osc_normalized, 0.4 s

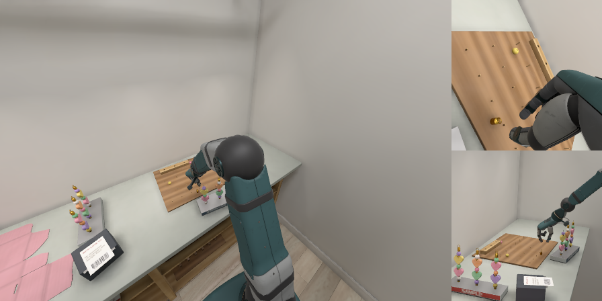R 609 29 96, 5 -26 -97, 92 39 -5, 7, tips 15 31 125, 15 63 126, 7 44 74. Base. Camera 20 135 717, 74 -35 -57, -43 -90 0

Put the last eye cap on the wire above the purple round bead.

[0.060, 0.015, -0.183, -0.060, -0.019, 0.099, 0.85, 0.000, 0.000, 0.000, 0.000, 0.000, 0.000, 0.000, 0.000, 0.000, 0.000, 0.000, 0.000]
